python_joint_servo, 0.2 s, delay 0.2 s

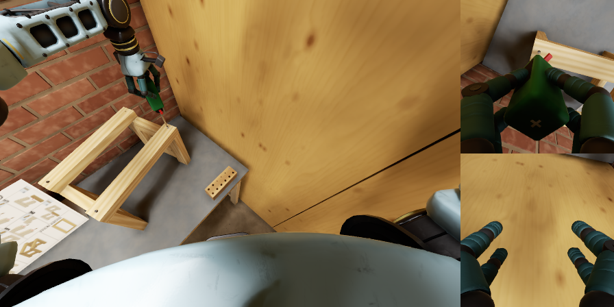R joints 157 3 -118 65 130 -105 -4, 442 -62 1558, 35 -28 -90, 64 77 1, 78, tips 19 -47 131, 19 47 131, -19 47 131, -19 -47 131. L joints 108 25 -112 59 110 -85 13, 601 196 1244, 3 1 -100, -95 30 -3, 16, tips 20 15 128, 19 -17 129, -19 -17 129, -19 17 129. Torso joints 912. Base. Camera 117 -10 1597, 51 -7 -86, -13 -99 0
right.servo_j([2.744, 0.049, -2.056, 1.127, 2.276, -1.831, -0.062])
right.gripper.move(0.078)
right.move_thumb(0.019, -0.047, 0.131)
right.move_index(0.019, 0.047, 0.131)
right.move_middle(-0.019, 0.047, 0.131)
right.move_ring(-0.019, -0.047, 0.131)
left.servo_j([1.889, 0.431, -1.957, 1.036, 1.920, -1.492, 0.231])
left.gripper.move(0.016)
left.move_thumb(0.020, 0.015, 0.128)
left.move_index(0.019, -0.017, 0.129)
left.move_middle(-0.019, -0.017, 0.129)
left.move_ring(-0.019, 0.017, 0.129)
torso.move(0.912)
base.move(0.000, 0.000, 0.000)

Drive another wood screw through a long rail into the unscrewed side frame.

right.servo_j([2.736, 0.040, -2.058, 1.110, 2.274, -1.833, -0.069])
right.gripper.move(0.077)
left.servo_j([1.867, 0.430, -1.962, 1.029, 1.916, -1.478, 0.214])
left.gripper.move(0.001)
left.move_thumb(0.018, -0.019, 0.104)
left.move_index(0.019, 0.032, 0.082)
left.move_middle(-0.019, 0.032, 0.082)
left.move_ring(-0.019, -0.033, 0.082)
base.move(0.000, 0.000, -0.001)
